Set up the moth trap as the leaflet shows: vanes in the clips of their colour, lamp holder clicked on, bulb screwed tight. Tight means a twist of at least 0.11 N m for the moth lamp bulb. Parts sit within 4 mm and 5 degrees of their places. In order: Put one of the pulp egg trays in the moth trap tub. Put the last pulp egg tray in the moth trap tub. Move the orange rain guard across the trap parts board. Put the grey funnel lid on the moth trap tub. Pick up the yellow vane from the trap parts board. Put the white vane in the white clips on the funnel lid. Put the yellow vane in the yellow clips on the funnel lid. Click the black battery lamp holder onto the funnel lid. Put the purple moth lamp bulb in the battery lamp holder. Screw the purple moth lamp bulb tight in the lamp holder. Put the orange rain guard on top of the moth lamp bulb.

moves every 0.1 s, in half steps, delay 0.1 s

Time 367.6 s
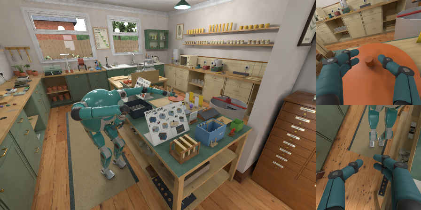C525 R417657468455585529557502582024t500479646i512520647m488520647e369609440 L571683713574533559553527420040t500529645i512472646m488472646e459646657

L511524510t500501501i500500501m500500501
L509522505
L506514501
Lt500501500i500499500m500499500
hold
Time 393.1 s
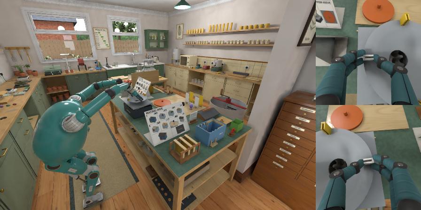C525 R453651591552580529551498414016t500483644i512518646m488514646e403598502 L423650637552580531552499415016t500517645i512485646m488483647e319619625

R498524500 L498524502
R498522498 L498522500
R500522498 L498520500
R500514498 L500514500
hold
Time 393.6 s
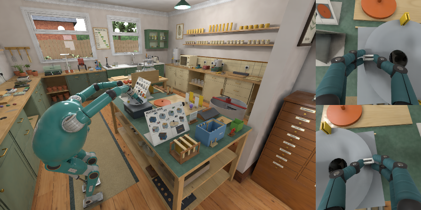C525 R453658591552581529551498414015t500483644i512517646m488514646e404600502 L423657637552580530551499414016t500517645i512486646m488483646e319621625

hold
R500500500500500500500 L500500500
hold
L500500500
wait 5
Rt500512495m500495498 Lt500487495i500505498m500513495
Rt500506498i500494498m500498499 Lt500494498i500502499m500506498
Rt500499500i500501500m500501500 Lt500501500i500499500m500500501
Rt500498500i500502500m500502500 Lt500502500i500499500m500499500
Rt500497500i500503500m500503500 Lt500503500i500498500m500497500
Rt500497500i500503500m500505500 Lt500503500i500497500m500496500
Rt500495500i500505500m500508500 Lt500505500i500493500m500495500
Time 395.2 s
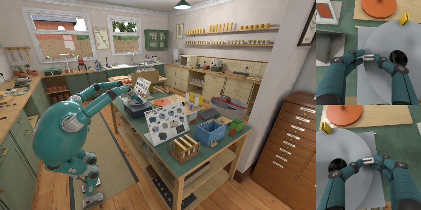C525 R453658591552581529551498414022t500480645i512521646m488517646e404600502 L423657637552580530551499414022t500521645i512483646m488480647e319621625

Li500493500
Rt500497500
Rm500502500
Rt500498501m500502501 Lt500501500
R500490500t500496501i500503501m500504501 L500490500t500504500i500496500m500496499
R500472500500500502500t500496500i500503500 L500474500
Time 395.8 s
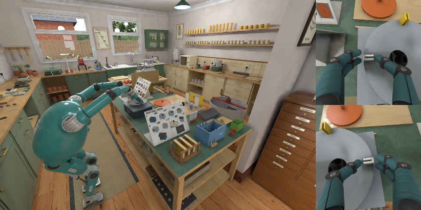C525 R453658591552581529551498414033t500474645i512525646m488524646e404600502 L423657637552580530551499414032t500525645i512476646m488476647e319621625

R500454498t500497500i500503500m500503500 L500454502m500496500
R499440496 L498438502
R490440476500498500500 L485434506502498498500
R477446450500492498500 L470434513505494495500m500501500
R469456426500488498500e516416407 L454438521507492493500t500496500i500505500m500505500
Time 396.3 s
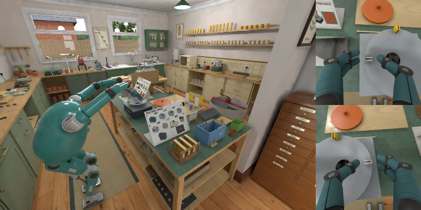C525 R452646589551581529552499415040t500471646i512528647m488528647e403595499 L422644638552580530552499415039t500529645i512472646m488472647e319617624

R463464411502486500500e519422394 L443440526509492493500
R458470404502486502500e532448384 L437444531509490491500t500499500i500501500m500501500
R460474405500484502500e547480382 L434448532509490491500t500495499i500503499m500504499
R464478403500482500500e553506383 L432450534509490491500t500501500i500499500m500501500
R467482400500482500500e551524382 L429452538510488489500t500495499i500504499m500504499
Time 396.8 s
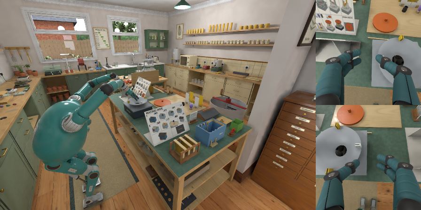C525 R442635566547580537563499422040t500471646i512528647m488528647e411578469 L406628646555573541559501419032t500525645i512476646m488476646e304612626

R467484400500482500500e546538384 L425456541512488490500t500491497i500508498m500507498
R469486398500480500500e538544385 L419458542512488488500t500488497i500510498m500509498
R474492397500480500500 L416462544512488488500t500504501i500498501m500497501
R478496397500478500500 L414468547512486488500t500508503i500494502
R479502402502476500500 L411474551514486488500
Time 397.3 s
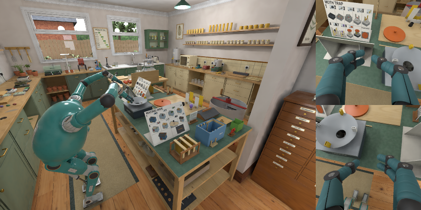C525 R432631536540578548577500436040t500471646i512528647m488528647e420588430 L383615659557560556569503427020t500519644i512482645m488481645e279609623

R483508404502478500500 L411480551514486486500
R488514407500478500500 L411486551514486486500
R490518409500476498500 L409490553514484486500
R492522412502476498500 L409494553512484486500e426500458
R495524416502476500500 L411498551512486486500
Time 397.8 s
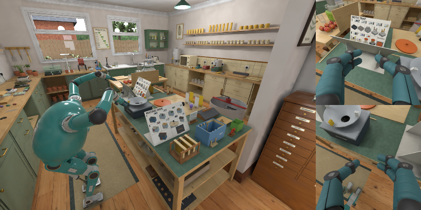C525 R427634510529577557589500455040t500471646i512528647m488528647e412600400 L358610673555544571579502438029t500524645i512477646m488477646e255608613

R497524429502480500500 L422500547512488488500
R498520445500484500500 L440504537509490491500
R501512468500490500500 L464504523505494495500
hold
R500502500
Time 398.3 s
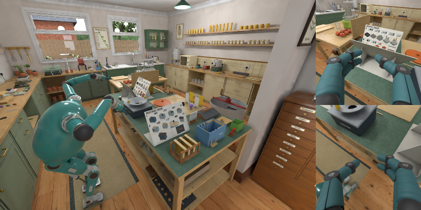C525 R426639496520576562595500469040t500471646i512528647m488528647e403608386 L342610683552533579584499445029t500524645i512477646m488477646e246608606

R500500500
L500498500
hold
L500500500 B502498498
B504495495
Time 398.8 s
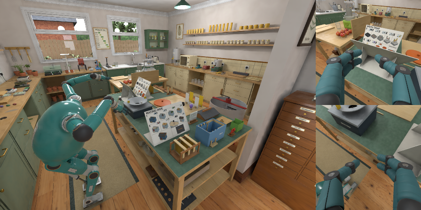C525 R426639495520576562595501468040t500471646i512528647m488528647e403608386 L342610683552533579584500445029t500524645i512477646m488477646e246608606

B505492493
B507490491
B509487489
B510485487
B511483485
